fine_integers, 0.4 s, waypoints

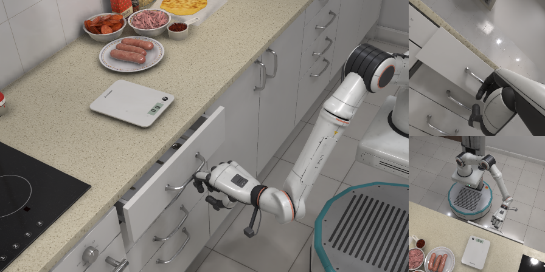R 517 537 733, 65 -7 -76, 76 -6 65, 4, tips 24 48 154, 25 85 157, 9 62 105, -14 57 94, -30 56 84. Camera -112 1458 1941, 42 -63 -66, -85 -53 -3
51720,53660,73337,18675,17238,6197,370,2429,4842,15431,2518,8509,15662,900,6175,10530,-1447,5701,9391,-3022,5561,8450

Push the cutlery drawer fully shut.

57297,53522,73422,18687,17222,6293,534,2395,4872,15451,2433,8856,15803,871,6222,10555,-1461,5708,9390,-2909,5551,8416
